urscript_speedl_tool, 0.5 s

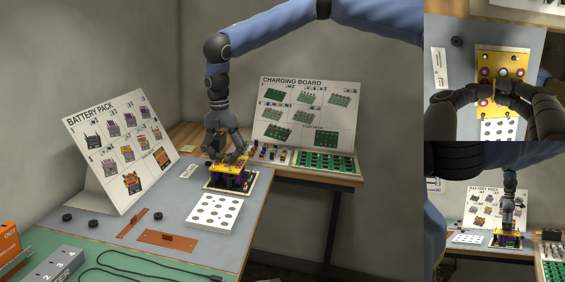R 50 446 1002, 12 99 -4, 94 -12 -30, 1, tips 0 -13 158, 15 11 160, -15 10 160. Base. Camera 1320, 0 35 94, 100 -1 0

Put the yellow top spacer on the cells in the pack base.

speedl(in_tool([-0.002, 0.000, 0.002, 0.00, 0.00, 0.00]), a=5)
rq_move(234)
set_thumb([0.000, -0.014, 0.000])
set_index([0.000, 0.015, 0.002])
set_middle([0.000, 0.016, 0.001])
set_base([0.000, 0.000, 0.000])
